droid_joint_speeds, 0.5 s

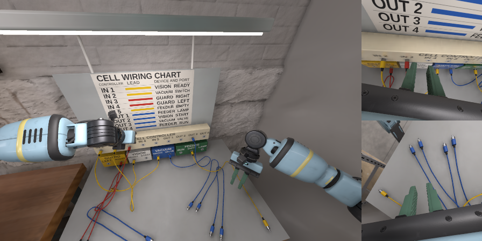R joints 59 49 -59 100 94 -98 -97, 368 -236 133, -36 28 -89, 59 81 1, 21. L joints 103 54 -103 121 48 -68 79, 506 233 254, 67 0 -75, 1 -100 1, 21. Torso joints 519. Base. Head 0 34. Camera 97 0 642, 83 0 -57, 0 -100 0

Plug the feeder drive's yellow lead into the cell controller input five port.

[-0.10, 0.35, -0.21, 0.28, -0.24, -0.10, -1.08, 0.81, 0.00, 0.00, 0.00, 0.00, 0.00, 0.00, 0.00, 0.81, 0.000, 0.000, 0.000, 0.000, 0.00, 0.00]
